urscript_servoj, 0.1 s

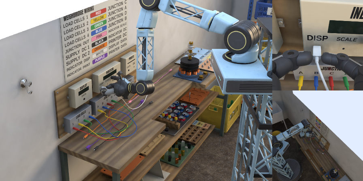R joints 35 73 18 117 7 -85 73, 732 -270 1022, 81 -51 -28, -53 -85 1, 13, tips 0 -20 158, 30 95 176, 0 16 160, -30 94 177. Torso joints 796. Base. Camera 537 1766 2041, 1 -89 -45, -100 -1 1
servoj([0.6044, 1.2788, 0.3173, 2.0480, 0.1276, -1.4835, 1.2710])
rq_move(233)
set_thumb([0.000, -0.020, 0.158])
set_index([0.030, 0.095, 0.176])
set_middle([0.000, 0.016, 0.160])
set_ring([-0.030, 0.094, 0.177])
set_torso([0.796])
set_base([0.000, 0.000, 0.0000])

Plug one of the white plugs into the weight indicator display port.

servoj([0.6060, 1.2708, 0.3153, 2.0610, 0.1215, -1.4828, 1.2708])
rq_move(236)
set_thumb([0.000, -0.019, 0.158])
set_index([0.030, 0.094, 0.177])
set_base([0.000, 0.000, -0.0002])
